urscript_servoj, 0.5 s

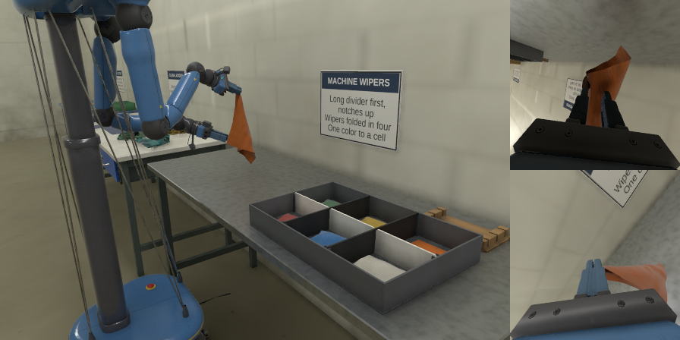R joints -31 0 131 -23 -69 -110, 539 -39 381, 90 11 -42, -25 -67 -70, 2. L joints -18 -16 103 48 -26 -52, 479 8 169, 74 -58 -34, 62 78 0, 26. Torso joints 816. Base. Camera -255 -1512 512, 48 83 -29, 86 -52 -5
servoj([-0.5369, -0.0085, 2.2862, -0.4070, -1.2030, -1.9205]) # right
rq_move(251) # right
servoj([-0.3194, -0.2875, 1.7999, 0.8404, -0.4486, -0.9130]) # left
rq_move(185) # left
set_torso([0.816])
set_base([0.000, 0.000, 0.0000])

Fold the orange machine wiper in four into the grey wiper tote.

rq_move(255) # right
servoj([-0.3813, -0.3129, 1.7896, 0.9532, -0.3568, -0.9062]) # left
set_base([0.000, 0.000, 0.0001])
